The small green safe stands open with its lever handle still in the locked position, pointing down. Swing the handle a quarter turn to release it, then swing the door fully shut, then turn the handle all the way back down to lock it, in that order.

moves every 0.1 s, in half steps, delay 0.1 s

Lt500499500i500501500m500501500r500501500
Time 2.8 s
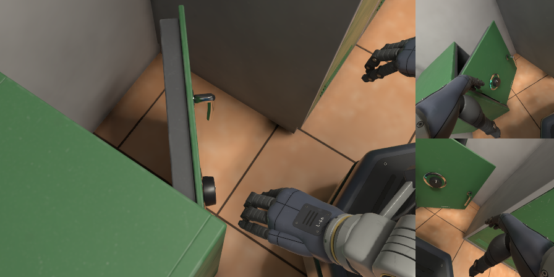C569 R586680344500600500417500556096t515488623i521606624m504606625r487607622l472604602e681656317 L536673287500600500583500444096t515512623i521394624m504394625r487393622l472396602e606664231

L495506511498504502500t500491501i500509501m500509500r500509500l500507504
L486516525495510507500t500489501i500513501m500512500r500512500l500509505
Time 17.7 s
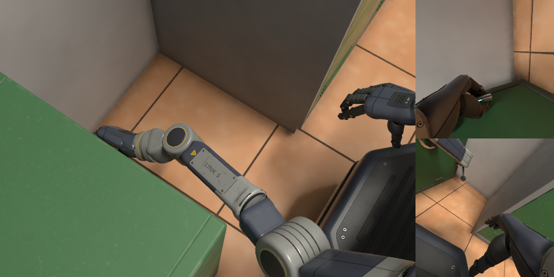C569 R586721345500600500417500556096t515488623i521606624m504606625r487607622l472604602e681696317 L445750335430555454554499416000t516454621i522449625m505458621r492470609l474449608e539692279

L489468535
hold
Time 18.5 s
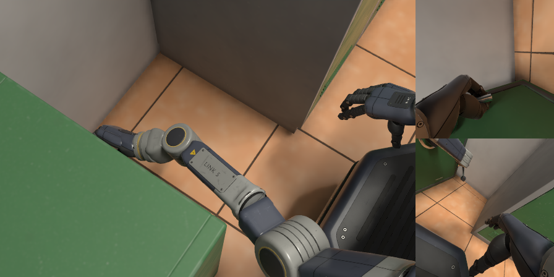C569 R586721344500600500417500556096t515488623i521606624m504606625r487607622l472604602e681696317 L444750336429554455554500416000t515454621i522449625m505458620r492469609l473448609e539692280

L515480513t499555503i501455501m499439505r493433513l499452495
L515482511t499556498i500451498m499450501r498443505l502462491
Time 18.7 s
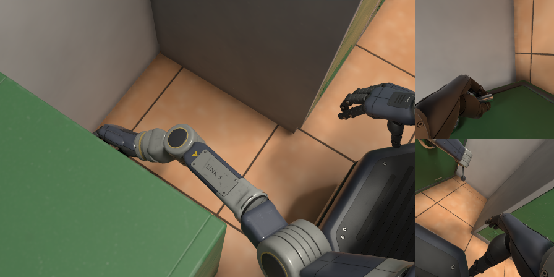C569 R586721345500600500417500556096t515488623i521606624m504606625r487607622l472604602e681696317 L446748337429555456553501415017t515467626i522436629m505434628r486439624l469426612e540693278

L514492503498496498500t500541494i499469495r502472498l500481492
L518490504498496500500i499483496m500490498r503486497l502493496
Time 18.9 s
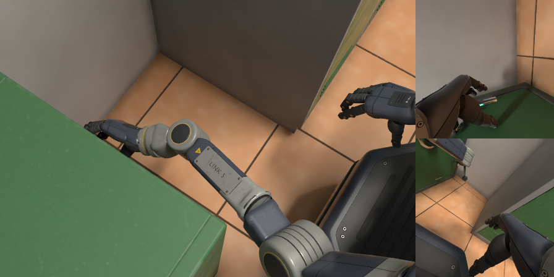C569 R587721345500600500417500556096t515488623i521606624m504606625r487607622l472604602e681696317 L447747338429555456553500415086t516504625i522405627m504400627r485402624l471402606e541694278

L527484512498496502500t501510497l501495497
L547474528497496506500t501500500m500497499l501495497
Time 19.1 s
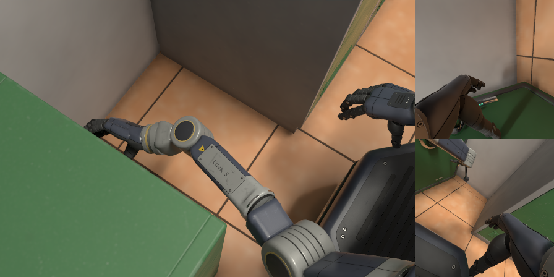C569 R586721344500600500417500556096t515488623i521606624m504606625r487607622l472604602e681696317 L449746338430555454554500416096t515516622i522396625m504395626r487396623l472400605e542695278

L562464545495496509500t500496501
L562464547495496507500t499495502
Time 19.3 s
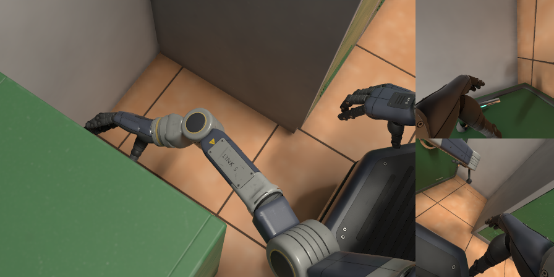C569 R586721344500600500417500556096t515488623i521606624m504606625r487607622l472604602e681696317 L455743342429552453556500417096t516516622i522395624m504394626r487393622l473398604e544696279

L554470543495496507500
L541480532
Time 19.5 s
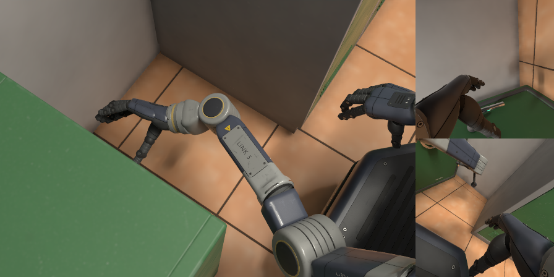C569 R586721344500600500417500556096t515488623i521606624m504606625r487607622l472604602e681696317 L461739347429549450557500418096t515513623i522395624m504394625r487393622l473398603e546696282

L530486521498498504500
L515492511
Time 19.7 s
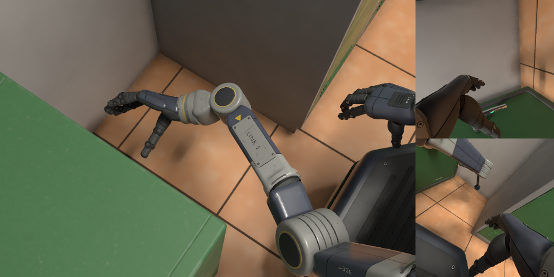C569 R586721345500600500417500556096t515488623i521606624m504606625r487607622l472604602e681696317 L466737350428548449558500418096t515512623i522394624m504394625r487393622l473398603e548695284

hold
hold
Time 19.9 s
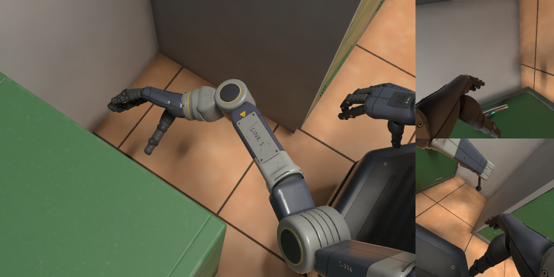C569 R586721345500600500417500556096t515488623i521606624m504606625r487607622l472604602e681696317 L467737351428547449558500418096t515512623i522394624m504394625r487393622l473398603e548695285

hold
hold
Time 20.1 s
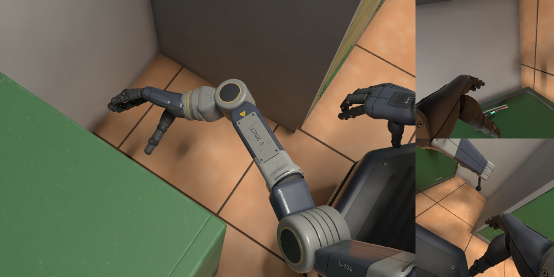C569 R586721345500600500417500556096t515488623i521606624m504606625r487607622l472604602e681696317 L467737351428547449558500419096t515512623i522394624m504394625r487393622l473398603e548694285

hold
hold
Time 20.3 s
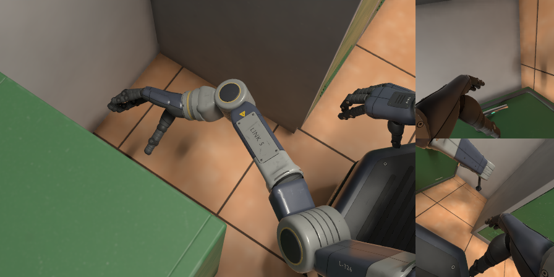C569 R586721345500600500417500556096t515488623i521606624m504606625r487607622l472604602e681696317 L467737351428547449558500419096t515512623i522394624m504394625r487393622l473398603e548694285

hold
hold
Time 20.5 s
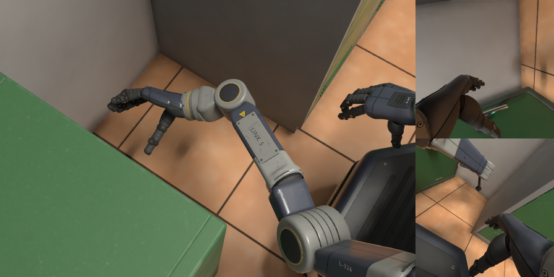C569 R586721345500600500417500556096t515488623i521606624m504606625r487607622l472604602e681696317 L467737351428547449558500419096t515512623i522394624m504394625r487393622l473398603e548694285

hold
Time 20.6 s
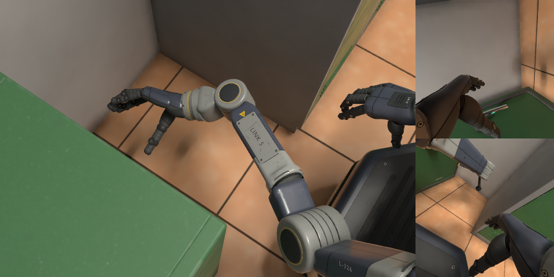C569 R586721345500600500417500556096t515488623i521606624m504606625r487607622l472604602e681696317 L467737351428547449558500419096t515512623i522394624m504394625r487393622l473398603e548694285

hold
hold
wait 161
done
